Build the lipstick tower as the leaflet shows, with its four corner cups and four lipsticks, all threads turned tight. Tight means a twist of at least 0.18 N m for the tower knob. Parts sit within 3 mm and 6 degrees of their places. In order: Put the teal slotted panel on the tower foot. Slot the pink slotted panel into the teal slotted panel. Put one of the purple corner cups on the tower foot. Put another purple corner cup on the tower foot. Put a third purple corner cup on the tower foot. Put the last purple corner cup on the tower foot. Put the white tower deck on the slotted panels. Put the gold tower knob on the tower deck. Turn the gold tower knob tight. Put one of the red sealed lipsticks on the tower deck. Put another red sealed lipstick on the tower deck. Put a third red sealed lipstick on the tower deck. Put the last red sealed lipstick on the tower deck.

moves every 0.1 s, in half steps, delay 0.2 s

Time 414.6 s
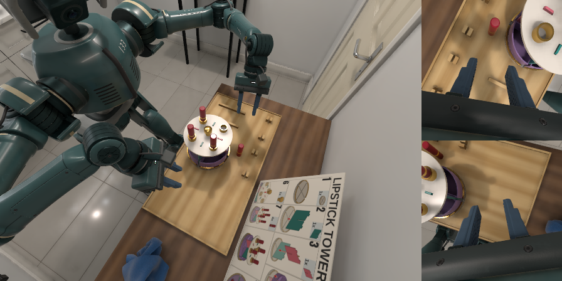C560 R481620292546589503508500400034e396586249 L533632353489590457403500525042e513597451

R479504460 L496538450500526500500
R485502473500498500500 L496538459500520500500
R492502488 L495534470
R497500497 L495526483499504498500
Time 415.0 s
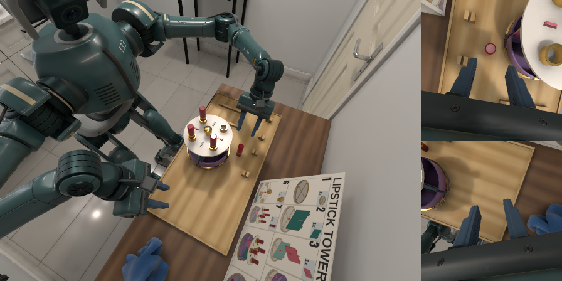C560 R475621281546588504510499401034e383590248 L532640340478590462413500549042e517600433

L496514493
hold
L500500500
hold
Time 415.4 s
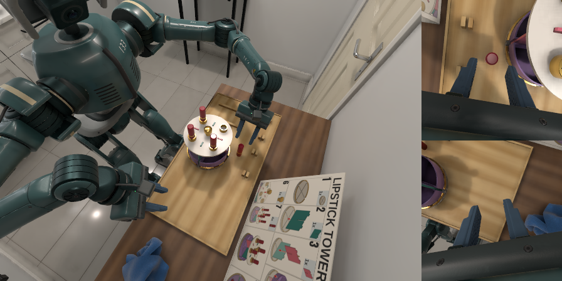C560 R474621280546588505511499401034e381590248 L531645336477590462415501553042e517602428

L500502500
L498512494
L495524491
L492534485
L491538484
L491534487
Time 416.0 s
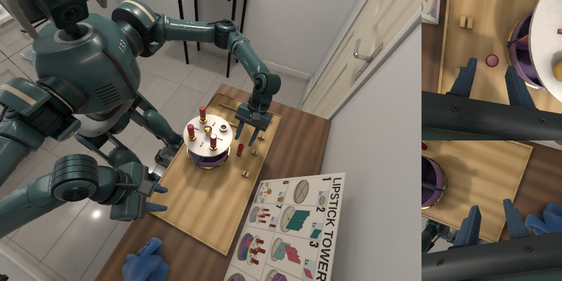C560 R474621280546588504511499401034e381590248 L531647335477590462415501552042e517604427

L495524491
L498510494
hold
hold
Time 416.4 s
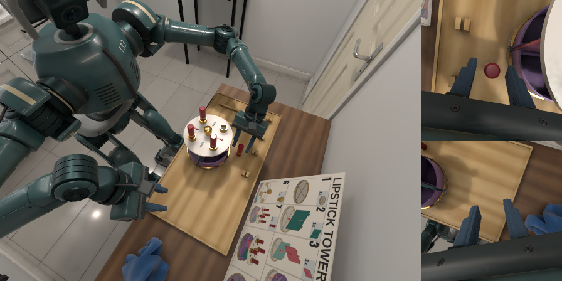C560 R474621280546588504511499401034e381590248 L529654332477590462415500552042e516607425

L498500501503500500460
L500500500503500500460
L500500500500500500460
L500500500500500500467
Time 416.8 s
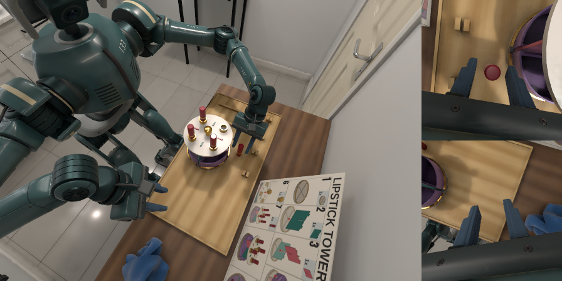C560 R474621280546588504511499401034e381590248 L529655332477590463415500552042e516607424

hold
hold
hold
hold
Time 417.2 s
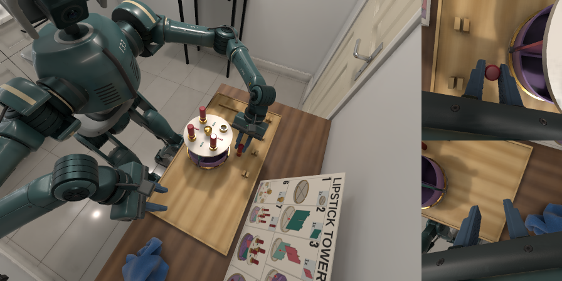C560 R474621280546588505511499401034e381590248 L529655332477590463415500552019e516607424

L500482500
L500462500
L500436503
L500416503500498500500
L499404508500494500500
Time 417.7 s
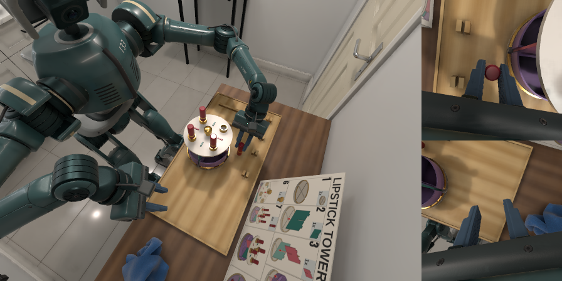C560 R474621280546588505511499401034e381590248 L529649332477590463415500552019e517603424

L498402515500490500500
L498406531500482500500
L494416545501470502500
L486438554501458502500
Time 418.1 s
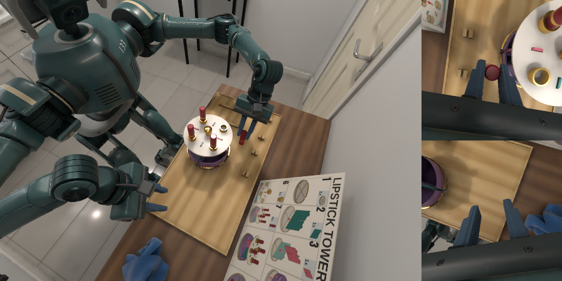C560 R474621280546588505511499401034e381590248 L529631334479590462412500548019e517596426

L477458552500448500500e489468573
L459470526500442500500
L445476495500444500500
L444490475500452500500
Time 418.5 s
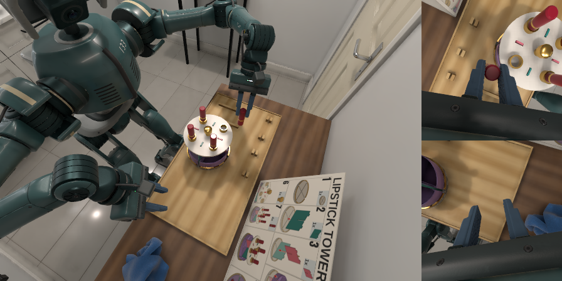C560 R474621280546588505511499401034e381590248 L526617345492590458402501520019e515588440

L452504473501462502500
L470516484501478502500
L489522494500492500500
L497518500
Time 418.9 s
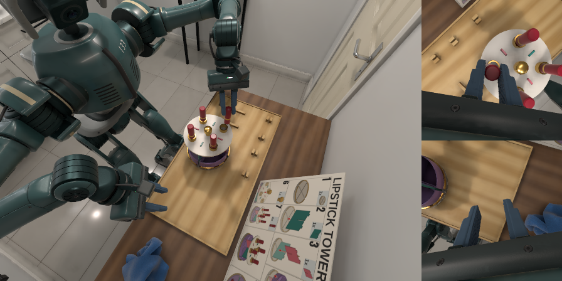C560 R474621280546588505511499401034e381590248 L514615342509590458401502483019e515582439

L500506500
hold
hold
L500502500
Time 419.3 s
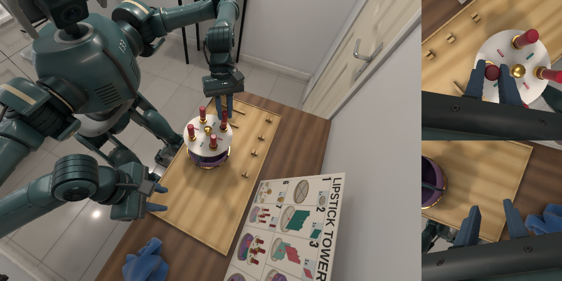C560 R474621280546588505511499401034e381590248 L513618341511590458402502480019e515583439

L500506500498500501500
L502510499
L502512499
L500512500
L500510500
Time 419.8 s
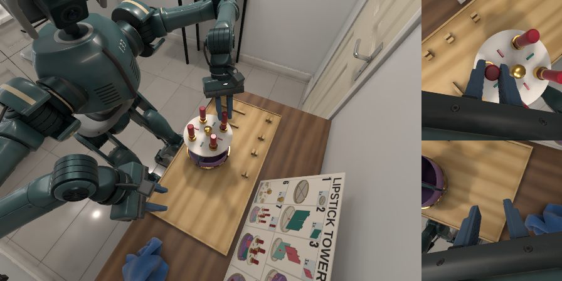C560 R474621280546588505511499401034e381590248 L513619341510590457402501480019e515584439

L500510500
L500512500
L500512500
L500510500
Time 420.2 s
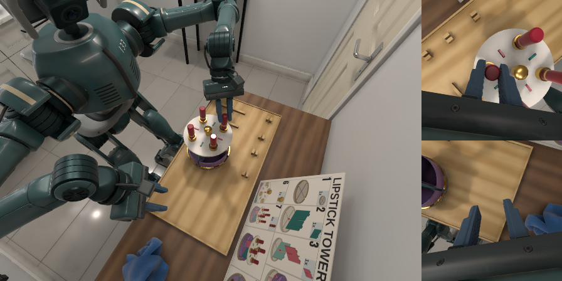C560 R474621280546588505511499401034e381590248 L513622341510590457402501480019e515585439

L500508500
hold
hold
L500502500501500502514
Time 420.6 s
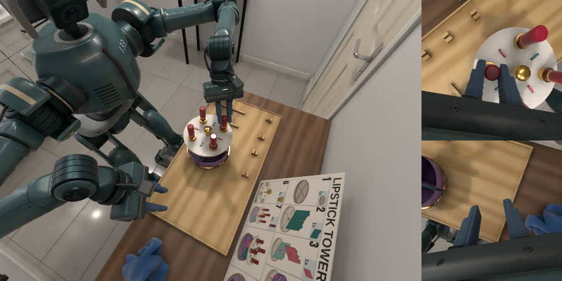C560 R474621280546588505511499401034e381590248 L513624341510590457402501480019e515586439

hold
L500502500500500500500
hold
L498490504
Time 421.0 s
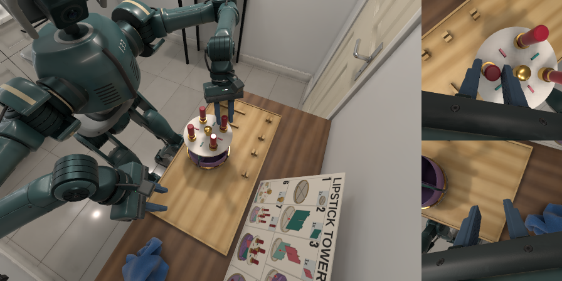C560 R474621280546588505511499401034e381590248 L513624341509590458402501480033e515586439

L496474511
L494456521
L494438529
L500432543498496501500
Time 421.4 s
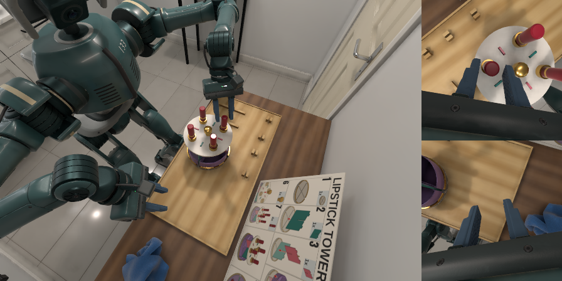C560 R474621280546588505511499401034e381590248 L512619344510590457402501480033e515584441

L509440559498490501500e482476553
L522456574500484500500
R500500500 L534470587500480500500
L540480595497476500500
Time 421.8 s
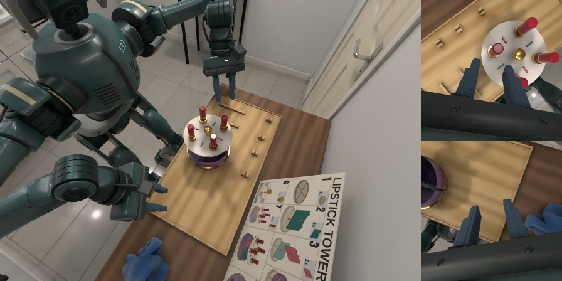C560 R474621280546588505511499401034e381590248 L514606356513590458404501473033e511580452

L542486596497474500500
L543490595500474500500
L543490592500474500500
L540490588499476498500
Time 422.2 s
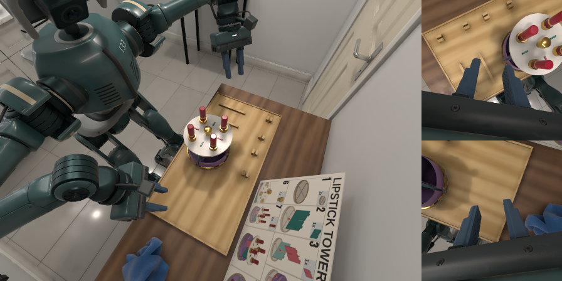C560 R474621280547588505511499401034e381590248 L522603374520589459410500457033e506582465

L535492576499480498500
L526494557500484500500
L519496540500490500500
L511498525500494500500
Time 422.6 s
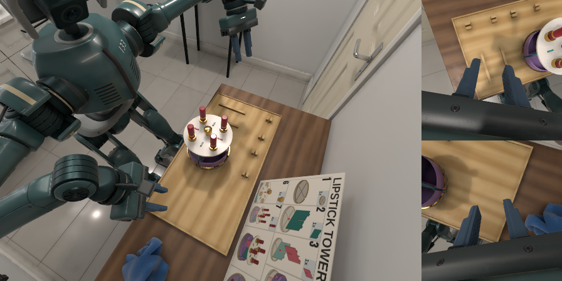C560 R474621280547588505511499401034e381590248 L531601392527588461418500443033e498586478

hold
hold
hold
hold
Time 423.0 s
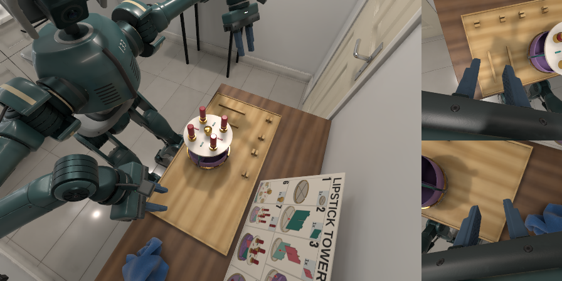C560 R474621280546588505511499401034e381590248 L533600396528588462420500439033e495587481

hold
hold
hold
hold
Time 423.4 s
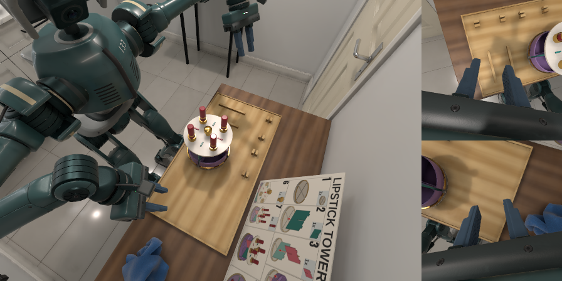C560 R474621280546588505511499401034e381590248 L533600396528588462420500440033e495587481

hold
hold
hold
hold
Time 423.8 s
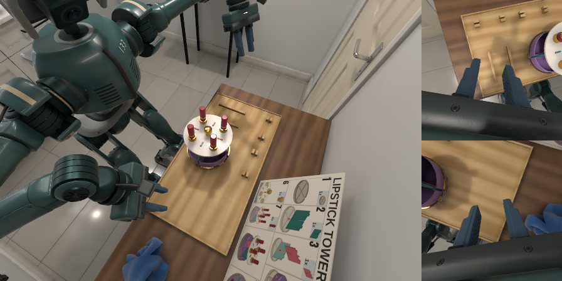C560 R474621280546588505511499401034e381590248 L533600396528588462420500440033e495587481

done
